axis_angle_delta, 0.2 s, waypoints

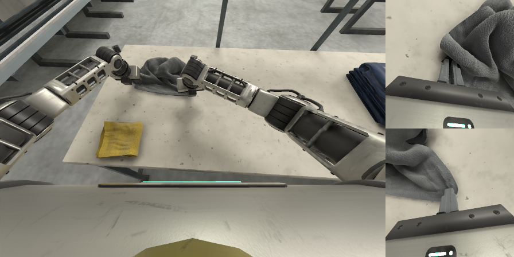R 545 14 818, 46 8 -88, 16 -99 -1, 0. L 615 284 818, 48 1 -88, 1 -100 0, 6. Base. Head 0 62. Camera 101 0 1275, 47 0 -88, 0 -100 0

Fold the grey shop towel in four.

right position: -0.8 -1.9 -1.4; rotation: -0.43 0.64 -0.64 2.3
left position: -1.5 -1.3 -1.5; rotation: -0.07 0.99 -0.08 1.8; gripper: 0.8
base: 0.0 0.0 0.0
